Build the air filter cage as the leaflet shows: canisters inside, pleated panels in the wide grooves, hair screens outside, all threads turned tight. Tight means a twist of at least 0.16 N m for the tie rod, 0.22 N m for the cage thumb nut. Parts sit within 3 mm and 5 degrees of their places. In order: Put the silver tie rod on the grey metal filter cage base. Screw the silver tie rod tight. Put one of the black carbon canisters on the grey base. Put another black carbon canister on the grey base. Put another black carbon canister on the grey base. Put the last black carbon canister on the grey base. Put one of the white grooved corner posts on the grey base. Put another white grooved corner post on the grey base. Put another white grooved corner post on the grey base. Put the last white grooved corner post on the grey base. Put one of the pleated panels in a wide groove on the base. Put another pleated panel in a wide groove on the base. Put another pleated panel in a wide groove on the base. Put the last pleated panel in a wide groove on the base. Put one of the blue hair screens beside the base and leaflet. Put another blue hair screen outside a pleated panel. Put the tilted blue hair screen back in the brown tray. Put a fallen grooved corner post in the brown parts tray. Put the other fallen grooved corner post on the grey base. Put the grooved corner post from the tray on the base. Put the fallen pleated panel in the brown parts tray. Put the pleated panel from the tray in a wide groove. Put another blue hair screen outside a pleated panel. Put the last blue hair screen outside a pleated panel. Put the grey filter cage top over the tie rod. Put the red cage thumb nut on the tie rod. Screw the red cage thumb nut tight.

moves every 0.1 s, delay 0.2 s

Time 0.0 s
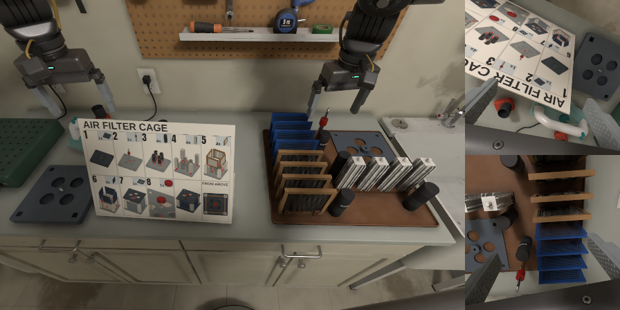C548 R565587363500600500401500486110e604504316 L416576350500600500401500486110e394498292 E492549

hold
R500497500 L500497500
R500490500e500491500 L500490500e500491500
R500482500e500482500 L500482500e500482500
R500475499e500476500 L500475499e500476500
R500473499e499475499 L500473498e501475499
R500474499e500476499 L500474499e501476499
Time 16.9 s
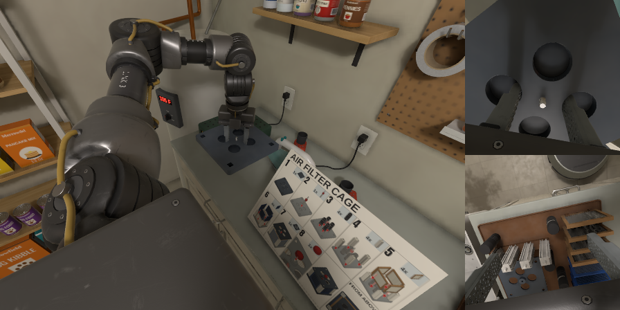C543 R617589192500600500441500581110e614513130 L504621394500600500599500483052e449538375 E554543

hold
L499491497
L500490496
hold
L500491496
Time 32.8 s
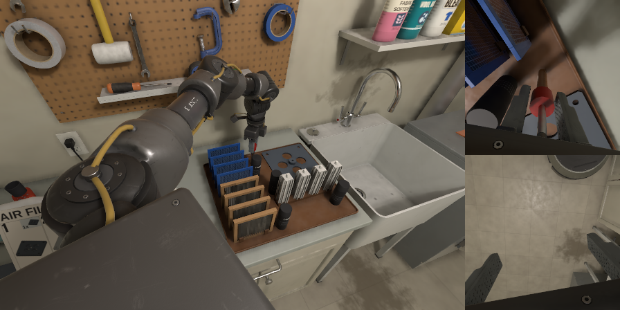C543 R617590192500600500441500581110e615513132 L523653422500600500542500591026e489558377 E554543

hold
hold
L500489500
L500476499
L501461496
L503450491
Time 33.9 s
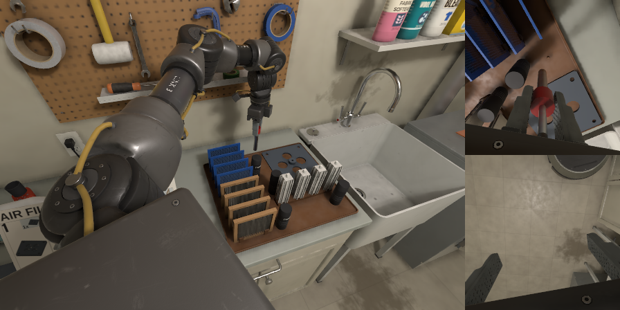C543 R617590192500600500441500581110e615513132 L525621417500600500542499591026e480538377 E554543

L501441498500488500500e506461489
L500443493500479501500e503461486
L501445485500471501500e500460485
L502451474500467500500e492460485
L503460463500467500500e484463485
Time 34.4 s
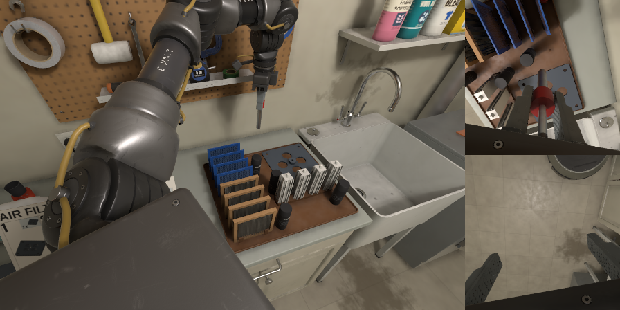C543 R617590192500600500441500581110e614513132 L525592413500600500515500599026e481517371 E554543

L503472457500467500500e481470487
L502483456499468500500e482481491
L502492464499474500500e486489495
L502497475499481500500e491492496
L502500488499490500500e497495497
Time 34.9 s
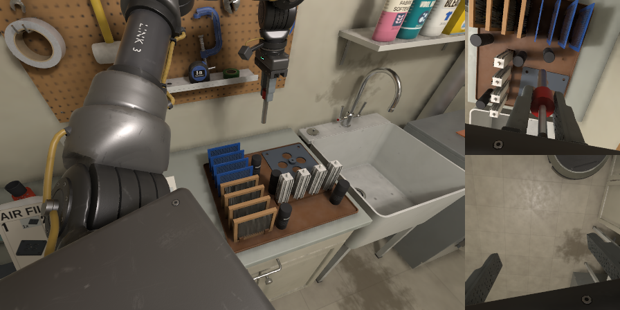C543 R617590192500600500441500581110e615513132 L526579394500600501461499592026e472504366 E554543

L501501496
hold
hold
hold
B500500502
B500500506
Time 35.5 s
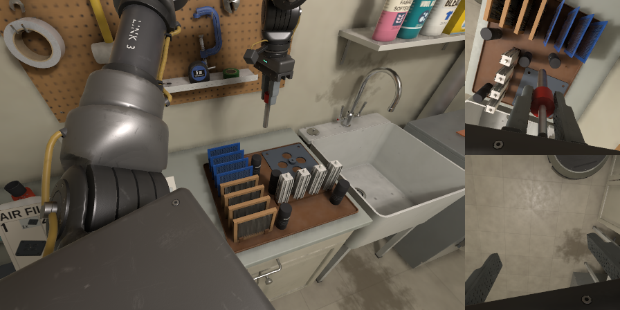C543 R617590192500600500441500581110e614513132 L527579391500600500453500588026e471503365 E554543

B500500514
B500500522
B500500528
L498500501 B500500535
R499500501 B500500542
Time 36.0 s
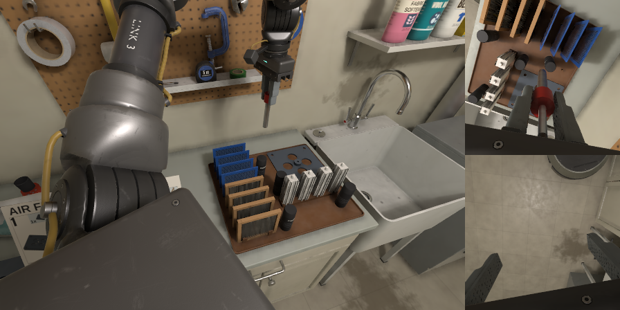C543 R617590192500600500441500581110e615513133 L527579391500600500453500588026e469503365 E554543

R500500501 B500500548
L499500500 B500500554
B500500559
B500500563
L498499500 B500500568
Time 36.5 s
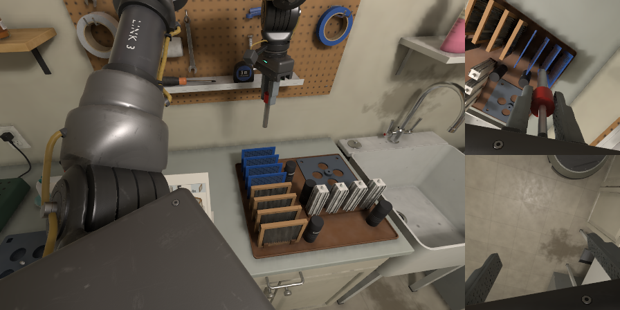C543 R617590193500600500441500581110e616513135 L526579391500600500453500588026e467503365 E554543

B500500573
B500500576
R499499501 B500500579
B500500581
B500500582
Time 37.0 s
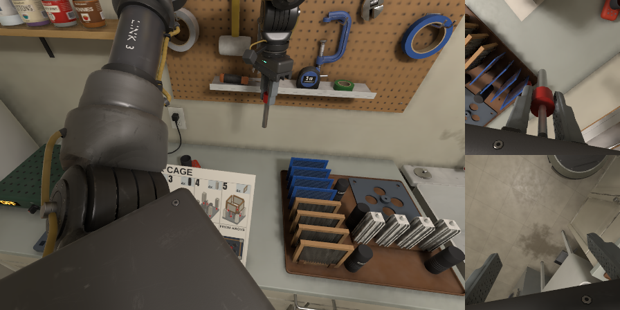C543 R617590193500600500441500581110e617513136 L526579391500600500453500588026e466503364 E554543

R500500499 B500500584
B500500583
B500500583
B500500583
B500500581
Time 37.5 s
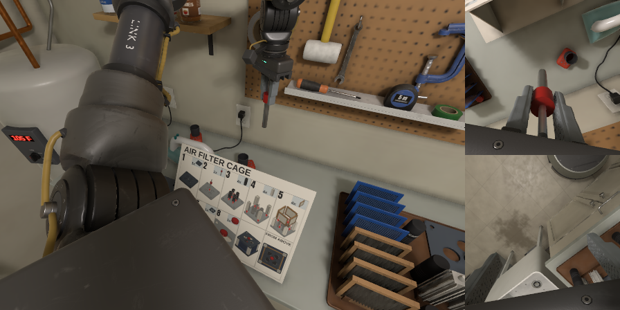C543 R617590193500600500441500581110e617513136 L526579391500600500453500588026e466503364 E554543

B500500578
B500500576
B500500573
B500500567
B500500563
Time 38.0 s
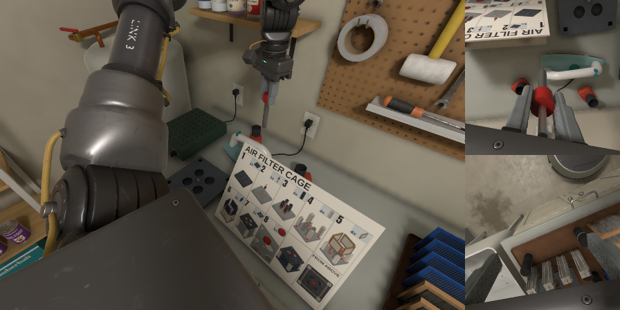C543 R617590193500600500441500581110e617513135 L526579391500600500453500588026e467503364 E554543

B500500558
B500500553
R500500499 B500500546
L501499499 B500500540
B500500533
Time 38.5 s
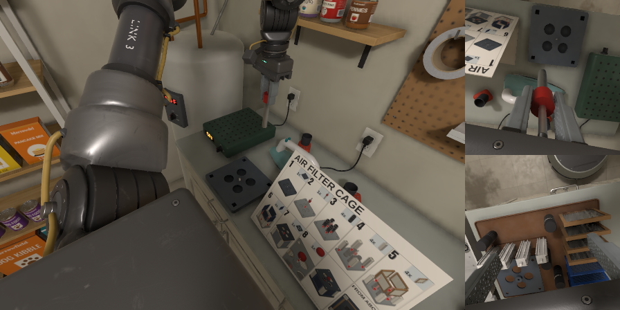C543 R617590193500600500441500581110e616513134 L526579391500600500453500588026e468503364 E554543

R500500498 B500500527
L501499499 B500500519
B500500512
R500500499 L502500499
L501500499
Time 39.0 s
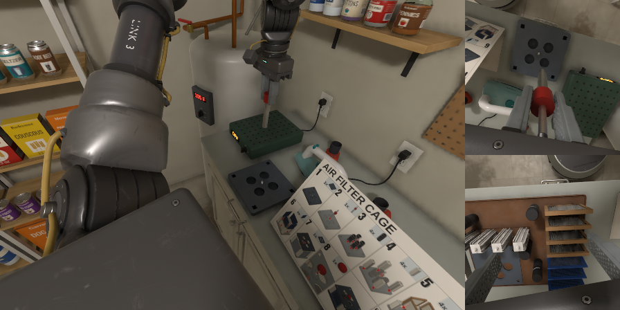C543 R617590192500600500441500581110e615513132 L527579391500600500453500588026e471503365 E554543

hold
hold
hold
R499500500
hold
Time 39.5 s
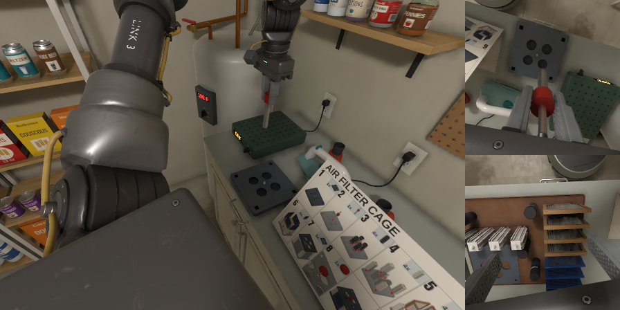C543 R617590192500600500441500581110e614513132 L527579391500600500453500588026e471503365 E554543

hold
hold
L502510499
L504522498500501500500
L506538498
L508547499500502500500
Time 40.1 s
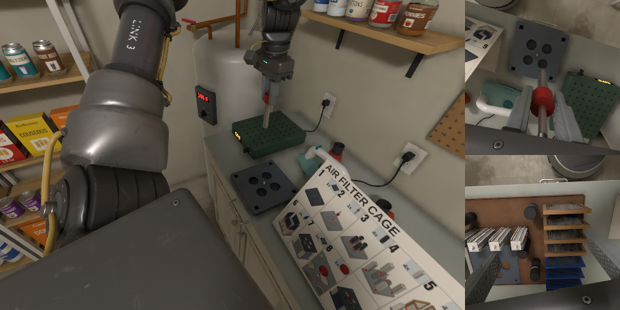C543 R617590192500600500441500581110e614513132 L527582391500600500453500588026e472505366 E554543

L509555498
L510556497500502499500
L509558496e508540515
L507558497e508543514
L504558499e507543512
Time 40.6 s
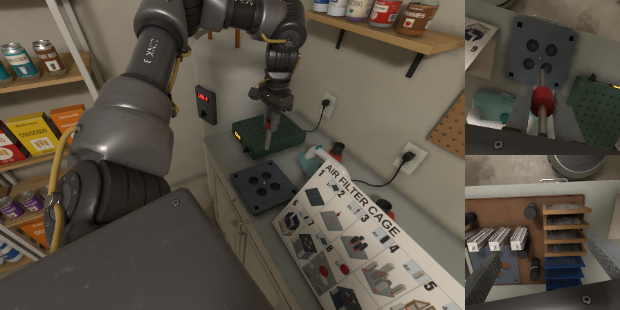C543 R617590192500600500441500581110e614513132 L531607389499600500456500590026e476521373 E554543

L501557500e505543510
L500553500e505538507
L500546500e504536505
L500533500
L499521500
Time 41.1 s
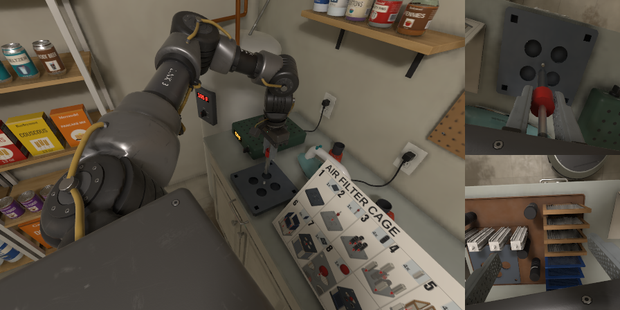C543 R617589192500600500441500581110e614513131 L533636389500600500456500590026e480541377 E554543

L499510500
L500503499
hold
hold
hold
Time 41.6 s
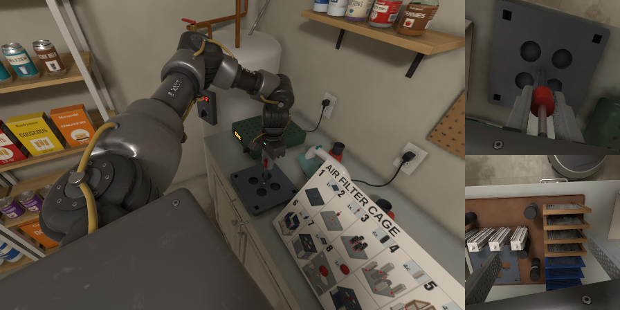C543 R617590192500600500441500581110e614513132 L533644389500600500456500590026e480546378 E554543

hold
L500500501
L500501501
L500503500
L500504500
L499504500
L499505500
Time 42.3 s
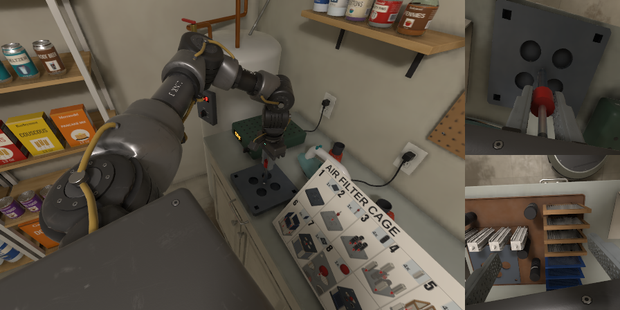C543 R617590192500600500441500581110e614513132 L533645389500600500456500590026e480546378 E554543

L500505500
L500503500
hold
hold
L500502500500511500500
L500501500500531500500
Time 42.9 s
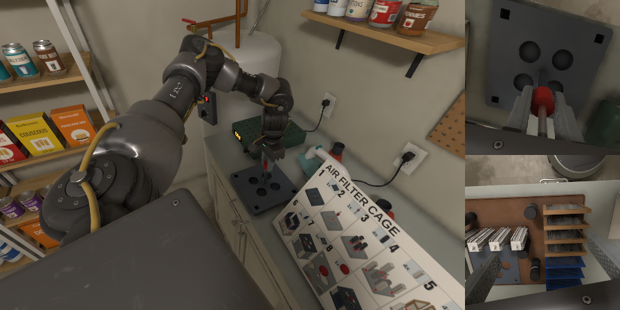C543 R617590192500600500441500581110e615513132 L533647389500600500456500590026e481548378 E554543

L500501500500547500500
L500501500500553500500
L500501500500554500500
L500501500500554500500
L500501499500553500500
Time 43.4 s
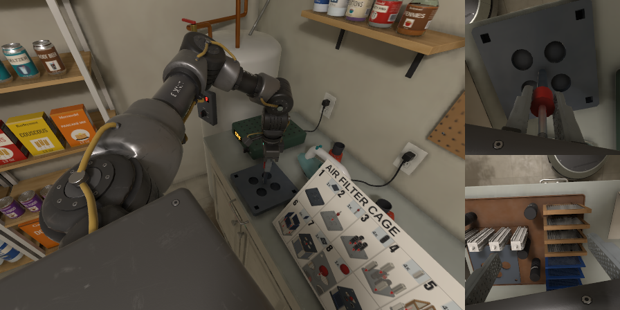C543 R617590192500600500441500581110e615513132 L533647390500600500520500598026e482545378 E554543

L500501499500553500500
L500501499500554500500
L500501499500553500500
L500501499500553500500
L500501499500546500500
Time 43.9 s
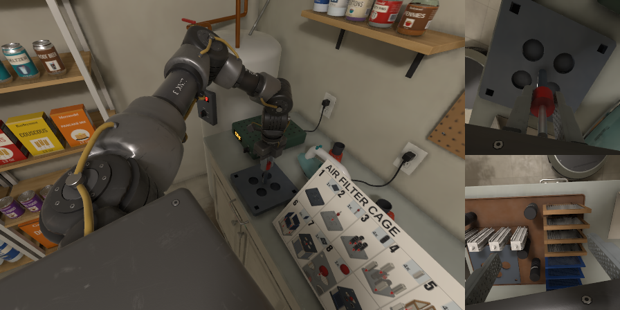C543 R617590192500600500441500581110e615513132 L533647389500600500591500541026e483542377 E554543

L500500499500533500500
L500501499500522500500
L500501499500518500500
L500501499500518500500
L500501499500518500500
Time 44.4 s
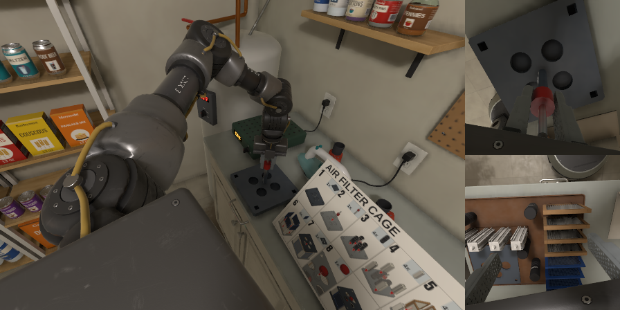C543 R617590192500600500441500581110e614513132 L533647389500600500598500480026e485540377 E554543

L500501499500519500500
L500500499500530500500
L500501499500543500500
L500501499500551500500
L500501499500554500500
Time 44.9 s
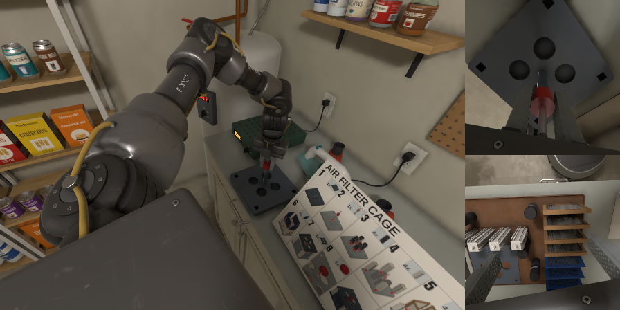C543 R617590192500600500441500581110e614513132 L533647389500600500581500441026e486539376 E554543

L500500499500554500500
L500500500500553500500
L499501500500553500500
L499501500500553500500
L499501500500554500500
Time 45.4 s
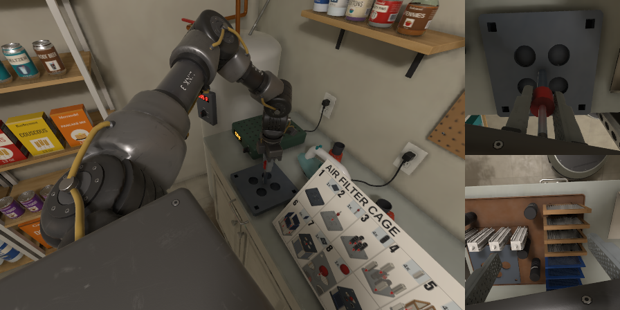C543 R617590192500600500441500581110e614513132 L533647389500600500500500400026e489535375 E554543

L500501500500554500500
L500501500500551500500
L500501500500534500500
L500501500500515500500
hold
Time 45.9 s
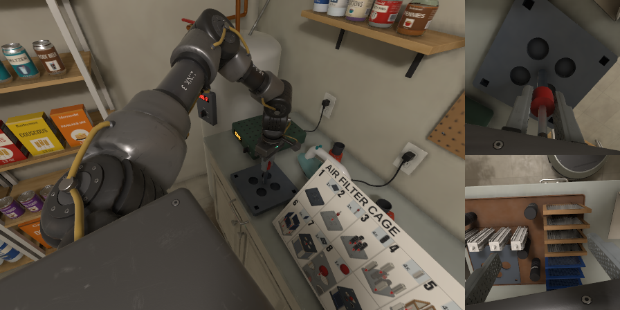C543 R617590192500600500441500581110e615513132 L533647389500600500421500439026e489536375 E554543

hold
L500500500500500500500
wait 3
L500500500500500500515
L500500500500499500500
L500501500
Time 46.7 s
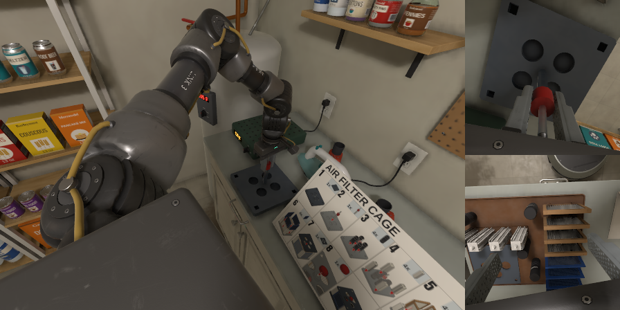C543 R617590192500600500441500581110e614513132 L533647389500600500417500444026e489535375 E554543

Le496505502
L499500500500499500500
L500500500500483500500e491512504
L500500500500461500500e483526507
L500500500500446500500e479531508
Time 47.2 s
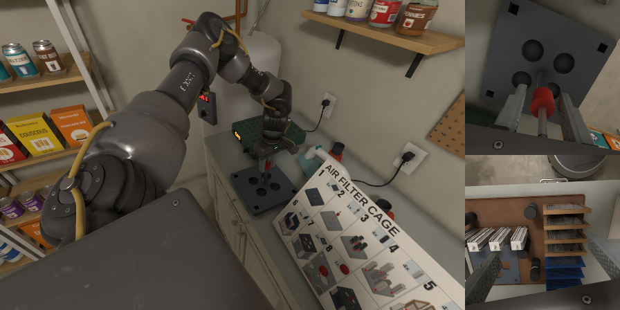C543 R617590192500600500441500581110e614513132 L533647389500600500419500442041e487538376 E554543

L499500501500442500500
L500500500500441500500
L500501500500442500500
L500500499500442500500
L500500500500442500500
